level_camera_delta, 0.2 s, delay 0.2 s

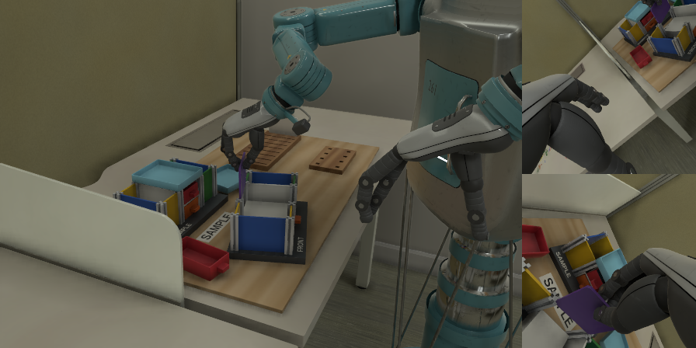R -31 365 883, -4 96 27, -99 -7 9, 0, tips 15 39 124, 24 53 125, 6 53 125. L 183 257 469, 0 100 0, 91 0 -40, 96, tips 15 12 123, 21 -106 124, 4 -106 125. Base. Camera 1278, 1 40 92, 100 -2 0

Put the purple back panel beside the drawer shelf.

R500507500498499500500t502516494i498493497m499493497 L500500500 B500500500
